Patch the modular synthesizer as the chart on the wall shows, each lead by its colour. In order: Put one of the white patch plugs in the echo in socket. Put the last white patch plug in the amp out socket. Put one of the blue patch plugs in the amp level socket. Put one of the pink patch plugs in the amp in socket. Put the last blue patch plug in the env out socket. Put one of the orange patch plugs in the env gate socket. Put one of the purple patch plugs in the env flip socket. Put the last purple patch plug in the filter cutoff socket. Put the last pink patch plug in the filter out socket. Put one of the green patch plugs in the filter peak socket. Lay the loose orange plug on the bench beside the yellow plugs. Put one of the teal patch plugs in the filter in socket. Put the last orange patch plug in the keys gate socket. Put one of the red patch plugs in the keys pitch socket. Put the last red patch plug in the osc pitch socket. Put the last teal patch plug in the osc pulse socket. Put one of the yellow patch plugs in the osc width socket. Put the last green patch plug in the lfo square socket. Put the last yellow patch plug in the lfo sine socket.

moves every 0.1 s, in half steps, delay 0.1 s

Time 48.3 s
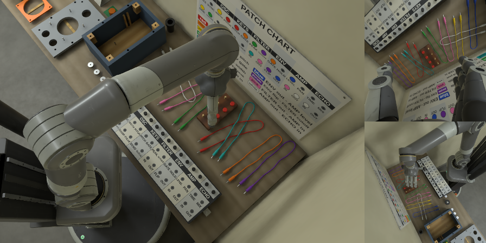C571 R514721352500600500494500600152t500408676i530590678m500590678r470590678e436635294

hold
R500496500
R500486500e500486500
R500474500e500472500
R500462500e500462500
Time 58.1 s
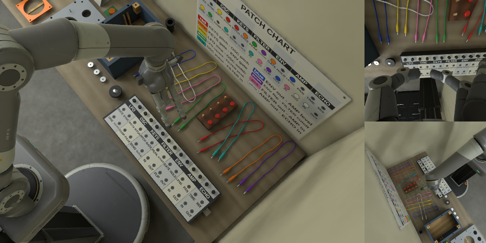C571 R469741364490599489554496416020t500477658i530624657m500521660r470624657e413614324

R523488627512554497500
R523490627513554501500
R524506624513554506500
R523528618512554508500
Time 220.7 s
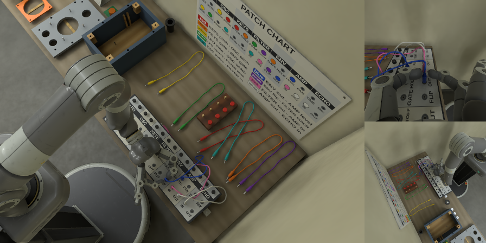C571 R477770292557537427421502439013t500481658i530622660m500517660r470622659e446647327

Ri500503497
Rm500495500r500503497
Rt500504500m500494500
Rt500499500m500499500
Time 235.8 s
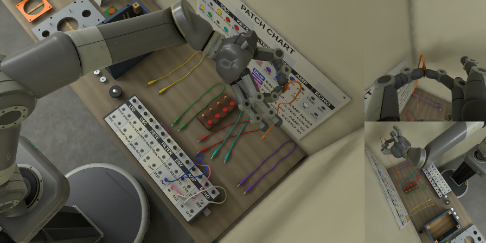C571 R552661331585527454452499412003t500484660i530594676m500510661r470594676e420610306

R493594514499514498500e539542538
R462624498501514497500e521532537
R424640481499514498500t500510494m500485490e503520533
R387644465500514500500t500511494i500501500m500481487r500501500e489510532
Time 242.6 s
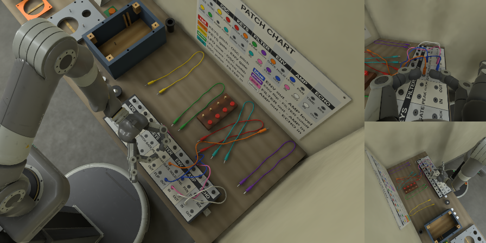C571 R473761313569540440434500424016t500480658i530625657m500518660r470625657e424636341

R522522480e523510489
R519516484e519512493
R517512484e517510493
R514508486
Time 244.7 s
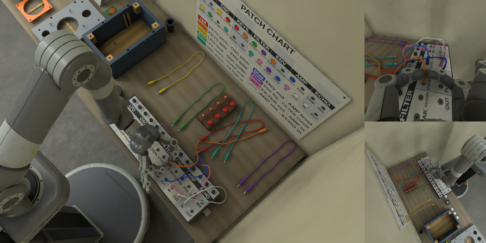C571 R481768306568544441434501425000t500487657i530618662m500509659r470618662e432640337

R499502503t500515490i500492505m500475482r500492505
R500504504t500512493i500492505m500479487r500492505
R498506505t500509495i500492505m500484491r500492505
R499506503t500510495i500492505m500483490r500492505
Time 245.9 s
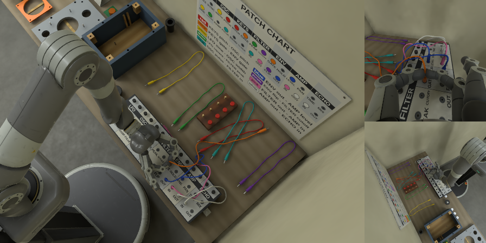C571 R481770307568544441434502425000t500488657i530595676m500509659r470596676e433642339

R500518500
R498518501
R498522501
hold
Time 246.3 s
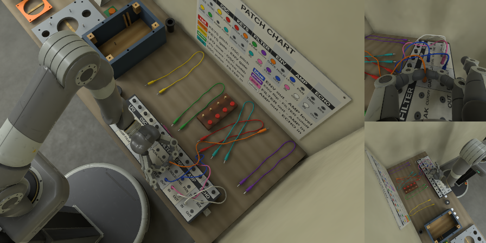C571 R481772307568543441434501425000t500488656i530595676m500509659r470597676e433643340

R498520501
R498514501
R498506501
R498506501
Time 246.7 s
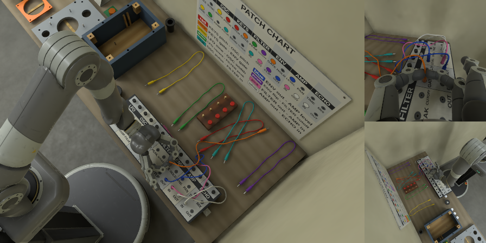C571 R481772307568544442434501425000t500488656i530595676m500509659r470597676e433643339

hold
hold
R500500500500500500500
hold
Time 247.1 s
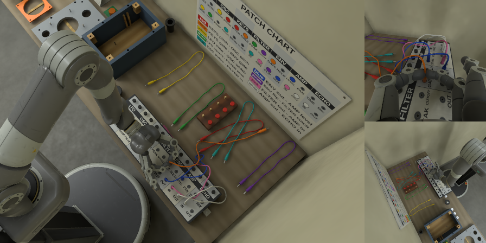C571 R481771307568544442434501425000t500488657i530595676m500509659r470597676e433643339

hold
hold
R500500500
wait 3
Rt500516490i500501500m500474482r500499500
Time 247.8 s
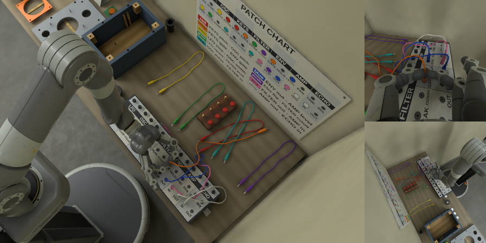C571 R481771307568544442434501425000t500488657i530595676m500509659r470596676e432642339

Rt500509494i500509495m500483488r500505497
Rt500496500i500522487m500501497r500512493
Rt500488502i500522486m500512500r500524485
Rt500487503i500516489m500514501r500517489
Rt500490501i500511491m500512502r500515489
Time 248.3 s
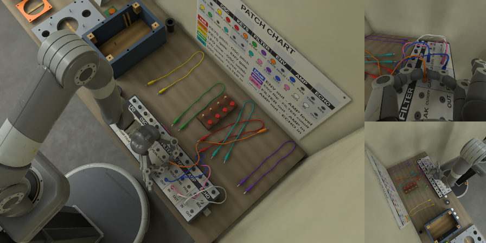C571 R481771307568544442434501425006t500484657i530613666m500513658r470610668e432642339

Rt500496500m500505501r500508493
Rt500499499
hold
Ri500501499
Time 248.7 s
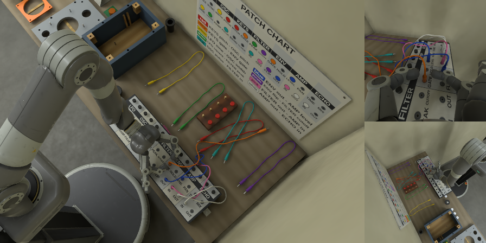C571 R481771307568544442434501425025t500475658i530624658m500523660r470622659e432642339

R497498503r500503497
R487494512
R476484520r500503497
R472464526
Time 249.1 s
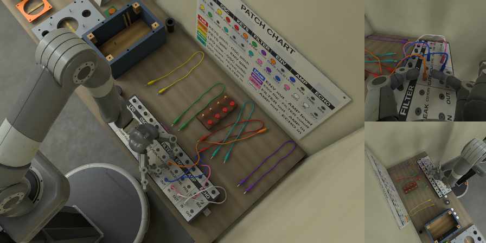C571 R479770308568544442435501424025t500475658i530624657m500523660r470620661e431642340

R482442531500504500500r500503497
R513420533509512505500r500503497e477422442
R550412538519522510500r500503497e492414410
R592428541527532513500r500507494e514442411
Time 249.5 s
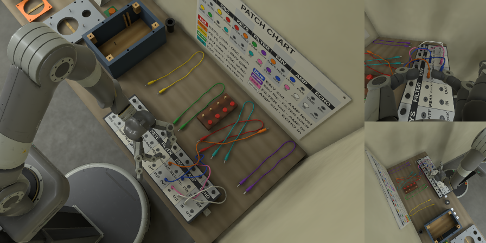C571 R479756316564548440430503429025t500475658i530625657m500523660r470618663e425630334

R619450545530538516500e536480429
R628464546532536515500r500507493e550506448
R624472541531534513500r500503497e555524461
R619488523531534513500r500502498
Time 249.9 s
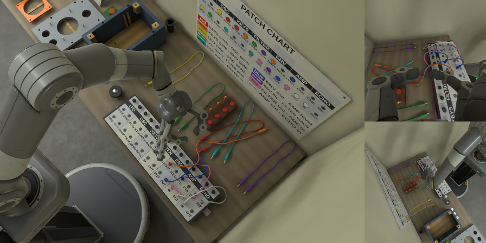C571 R503745326540568439413508452025t500475658i530625657m500523660r470623659e431623319

R619510506531532513500r500503498
R611534482531532513500r500504496
R596558455532536515500r500502498
R582570441532536515500e581586433
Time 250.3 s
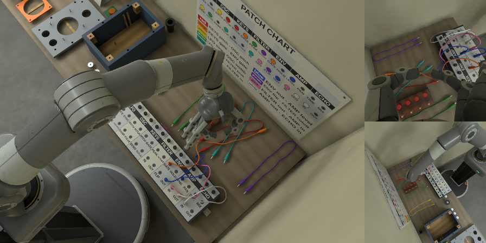C571 R527749326515585449402505478025t500475658i530625657m500523660r470624657e447636312

R573574441531534513500e580596410
R567574441530532512500e571606403
R562572441525526509500e557612421
R561570443518518508500e542620449
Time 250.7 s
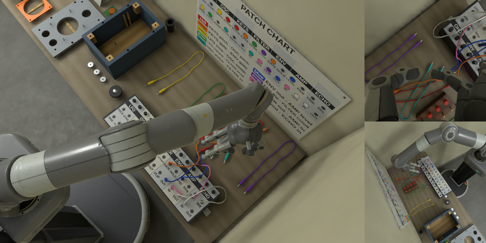C571 R543765313494595468400496504025t500475658i530625657m500523660r470625657e464658295

R554566451510512503500e528612467
R544558459e516598487
R526536474e510566498
R509516490499500498500e501522497
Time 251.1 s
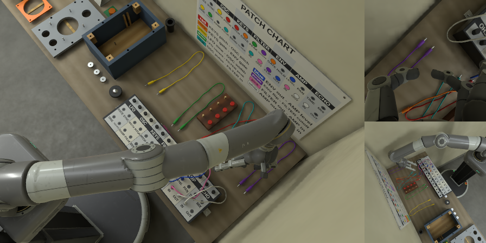C571 R554777304489596475401492511025t500475658i530625657m500523660r470625657e471683288

hold
hold
hold
hold
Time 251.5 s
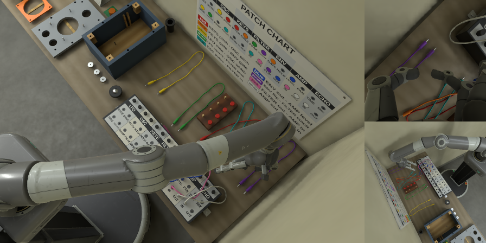C571 R554778303490596475401493511025t500475658i530625657m500523660r470625657e471686288

R498516490
R497532482500502500500e504522483
R497544477e503530475
R497544477500502500500e503530480
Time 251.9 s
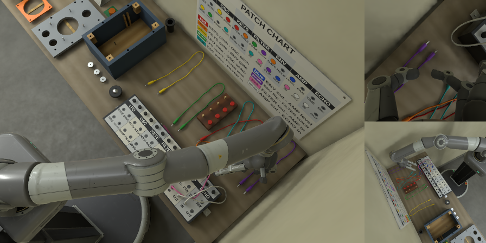C571 R554782301490596475401492512025t500475658i530625657m500523660r470625657e472688286

R499536486
R500526494
R499516498e500516494
R497512499e501516491
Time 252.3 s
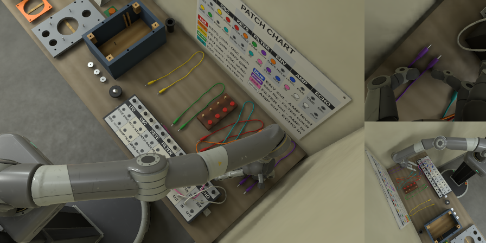C571 R554790298489596475401492513025t500475658i530625657m500523660r470625657e472694284

hold
R499506498
hold
hold
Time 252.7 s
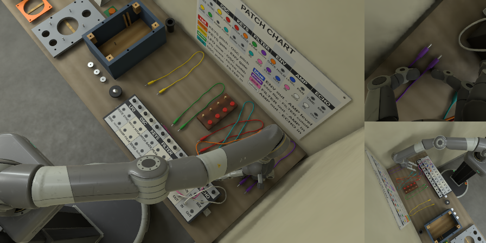C571 R554791298490596475401493512025t500476657i530625657m500523660r470625657e472695282

Rt500503501m500496500
Rm500495500
Rt500503501m500495500
Rt500503501m500495500
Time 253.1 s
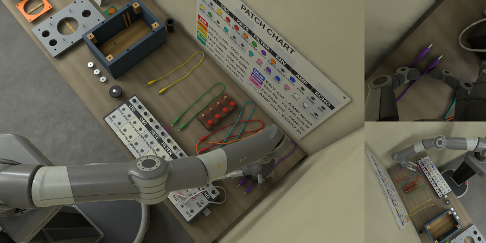C571 R554791297490596475401493512019t500478657i530625657m500520660r470625657e472695282

Rt500503501m500495500
Rt500503501m500495500
Rt500503501m500495500
Rt500504500m500495500
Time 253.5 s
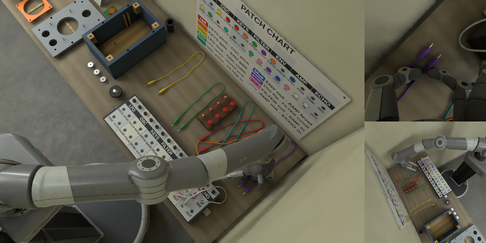C571 R554791297490596475401493513011t500480657i530625657m500514660r470625657e472695282

Rt500504500m500495500
Rt500504500m500495500
Rt500504501m500495500
Rt500504501m500495500
